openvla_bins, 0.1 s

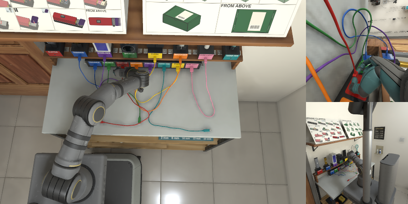R -155 -166 1217, 0 -42 91, -100 0 0, 6, tips 15 26 90, 15 51 92, 6 38 53. Base. Camera 1145, 0 -29 -96

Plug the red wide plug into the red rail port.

128 127 128 128 128 128 0 128 128 128 128 128 128 128 128 128 128 128 128
